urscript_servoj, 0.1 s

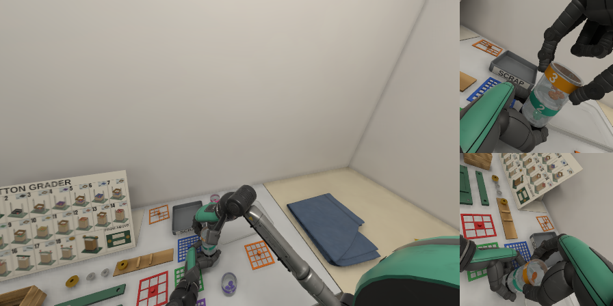R joints 9 18 -17 125 -151 87 173, 413 -95 142, 0 0 -100, 79 62 0, 40, tips 16 18 124, 23 72 126, 6 74 125, -10 43 56, -22 42 51. L joints 16 22 -66 96 -46 -32 151, 417 -115 46, 30 -87 -40, -94 -33 1, 26, tips 16 -25 123, 23 -63 124, 6 -68 124, -11 -43 55, -22 -42 51. Torso joints 333. Base. Camera 105 -35 616, 80 -35 -48, -39 -92 2
servoj([0.1599, 0.3171, -0.3051, 2.1741, -2.6417, 1.5145, 3.0175]) # right
rq_move(149) # right
set_thumb([0.016, 0.018, 0.124]) # right
set_index([0.023, 0.072, 0.126]) # right
set_middle([0.006, 0.074, 0.125]) # right
set_ring([-0.010, 0.043, 0.056]) # right
set_little([-0.022, 0.042, 0.051]) # right
servoj([0.2872, 0.3835, -1.1535, 1.6717, -0.8002, -0.5668, 2.6299]) # left
rq_move(187) # left
set_thumb([0.016, -0.025, 0.123]) # left
set_index([0.023, -0.063, 0.124]) # left
set_middle([0.006, -0.068, 0.124]) # left
set_ring([-0.011, -0.043, 0.055]) # left
set_little([-0.022, -0.042, 0.051]) # left
set_torso([0.333])
set_base([0.000, 0.000, 0.0000])

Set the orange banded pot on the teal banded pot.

servoj([0.1544, 0.3182, -0.3037, 2.1743, -2.6430, 1.5068, 3.0157]) # right
rq_move(186) # right
set_thumb([0.016, 0.022, 0.124]) # right
set_index([0.023, 0.070, 0.125]) # right
set_middle([0.007, 0.072, 0.125]) # right
set_ring([-0.010, 0.042, 0.056]) # right
set_little([-0.021, 0.042, 0.051]) # right
servoj([0.2812, 0.3802, -1.1500, 1.6656, -0.8133, -0.5612, 2.6423]) # left
rq_move(227) # left
set_thumb([0.016, -0.054, 0.113]) # left
set_index([0.021, -0.050, 0.120]) # left
set_middle([0.005, -0.050, 0.116]) # left
set_ring([-0.010, -0.043, 0.056]) # left
set_little([-0.021, -0.041, 0.052]) # left
